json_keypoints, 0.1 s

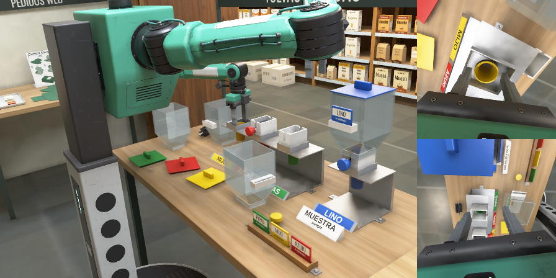R 501 -362 439, 0 0 -100, -98 -21 0, 60. L 536 91 169, 0 0 -100, 97 25 0, 56. Base. Camera -396 -1209 710, 48 80 -36, 84 -53 -8
{"right": {"points": [500.6, -362.4, 558.9, 540.3, -353.7, 439.0, 461.6, -370.2, 438.7]}, "left": {"points": [535.4, 91.1, 288.6, 572.5, 101.0, 168.8, 499.2, 81.8, 168.5]}, "base": [0.0, 0.0, 0.000]}

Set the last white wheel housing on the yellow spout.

{"right": {"points": [500.2, -362.3, 559.1, 539.8, -353.7, 439.2, 461.2, -370.3, 438.9]}, "left": {"points": [547.9, 95.0, 322.3, 585.2, 103.6, 202.5, 511.3, 87.1, 202.2]}, "base": [0.2, 0.0, 0.000]}
